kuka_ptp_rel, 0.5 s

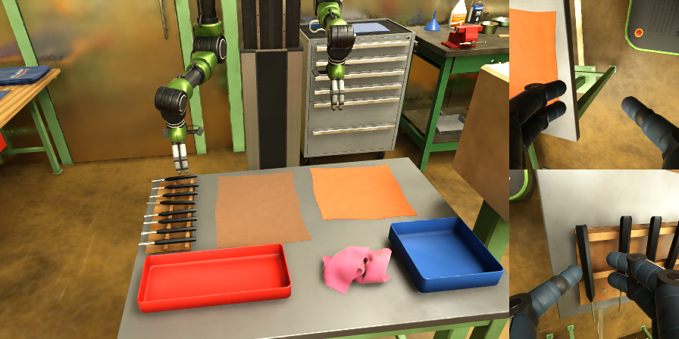R joints 14 -7 94 -10 -108 -26, 396 -299 911, 28 6 -96, 94 19 28, 24, tips 0 -21 145, 12 21 146, -12 21 146. L joints 0 -49 137 0 -109 0, 169 222 1019, 32 0 -95, -95 0 -32, 55, tips 0 37 146, 12 -36 147, -12 -36 147. Torso joints 838. Base. Camera 1425 -12 1560, -84 -4 -54, -3 100 -4

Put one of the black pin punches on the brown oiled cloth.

R: PTP_REL {A1 -1.04, A2 2.16, A3 -6.72, A4 -0.75, A5 2.05, A6 1.65}
R: GRIP(25.8)
R: SET_thumb({thumb_x 0.0, thumb_y -6.8, thumb_z 1.6})
R: SET_index({index_x 0.0, index_y 3.8, index_z 1.0})
R: SET_middle({middle_x 0.0, middle_y 3.8, middle_z 1.0})
L: GRIP(55.2)
